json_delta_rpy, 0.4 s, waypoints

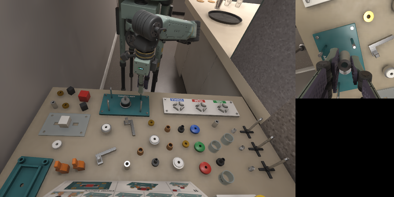R 680 143 150, 0 0 -100, 100 -3 0, 18. Base. Camera 1129 225 571, -68 -8 -73, -21 97 9

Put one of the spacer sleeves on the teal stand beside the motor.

{"arm": {"position": {"x": 19.6, "y": 4.2, "z": -20.0}, "rotation": {"roll": 0.0, "pitch": -0.1, "yaw": -0.4}, "grip": 0.10}}
